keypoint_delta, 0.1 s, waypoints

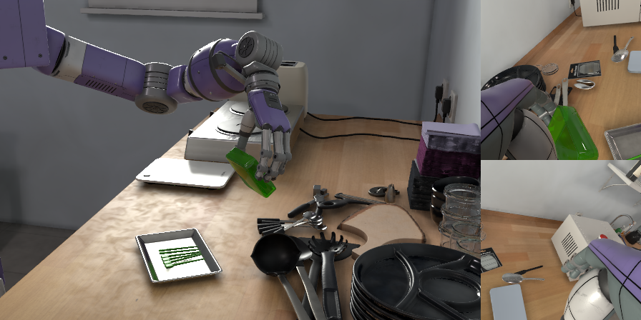R -312 -21 701, 0 100 0, 54 0 -84, 96, tips 15 -12 123, 21 106 124, 4 106 125, -13 107 122. L 23 330 958, -28 95 -15, -49 -1 87, 71, tips 16 -4 125, 21 -89 125, 4 -90 125, -12 -84 122. Camera 1394, 0 32 95, 100 -2 0

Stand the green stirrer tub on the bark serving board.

R500500500500499500500499500 L521498502542509505532508532t501488500i500509500m500503500r500500500
